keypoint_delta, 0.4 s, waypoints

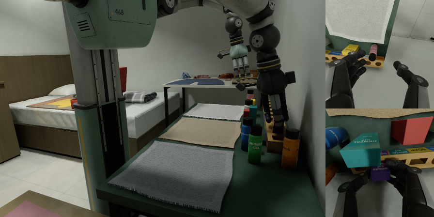R 327 201 577, 21 98 -5, 39 -4 92, 38, tips 0 -27 145, 23 22 146, 0 28 147, -23 22 146. L 373 116 979, 20 98 -7, 35 0 94, 66, tips 0 43 145, 23 -41 146, 0 -41 146, -23 -41 146. Base. Camera 1121, -1 25 97, 100 5 0

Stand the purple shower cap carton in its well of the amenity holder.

R500506500505500513494501487t500504499i500500500m500493499r500500500 L500500500502500504498500496t500500500i500500500m500500500r500500500 B500500500
